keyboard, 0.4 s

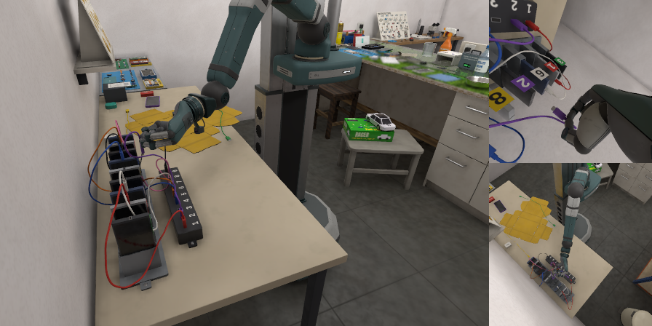R -245 311 623, -96 14 -25, 26 5 -96, 0, tips 17 39 108, 19 52 109, 7 45 62. Base. Camera 556, 0 51 86, 100 0 0

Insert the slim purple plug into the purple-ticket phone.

> a39 f25 s26 e1
